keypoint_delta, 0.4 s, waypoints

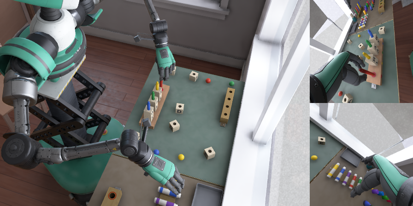R 37 965 458, 0 100 0, 95 0 -30, 96, tips 15 -12 123, 21 106 124, 4 106 125, -13 107 122, -28 104 102. L 40 1034 1004, 0 100 1, -30 -1 95, 22, tips 15 -28 124, 24 -65 125, 6 -66 126, -10 -40 66, -21 -40 59. Base. Camera 1157, 1 78 63, 100 -1 0

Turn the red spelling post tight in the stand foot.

R500500500t500500500 L500499500477500480523500517t500500500i500499500m500500500r500499499l500500499 B500500500
